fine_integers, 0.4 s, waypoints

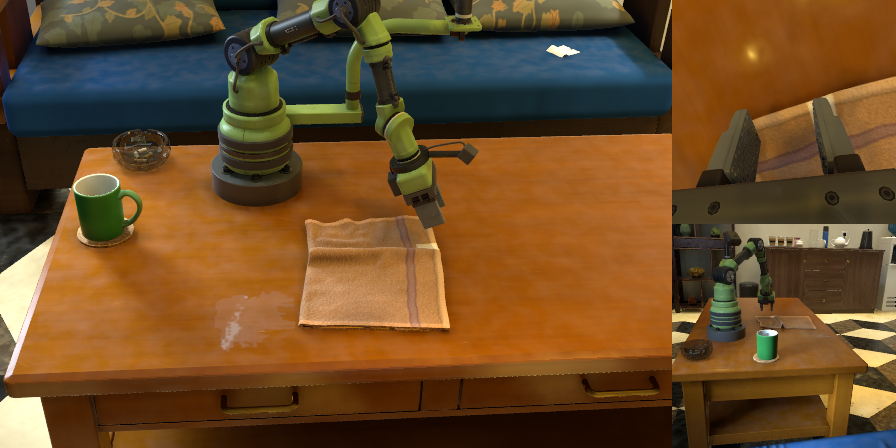R 218 308 61, 8 41 -91, 98 -17 1, 46. Camera 1489 35 866, -84 7 -54, 7 100 1
21782,30750,6113,-21658,-18190,-4828,4645

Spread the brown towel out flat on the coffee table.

17179,31669,6715,-21132,-19975,-3323,4645
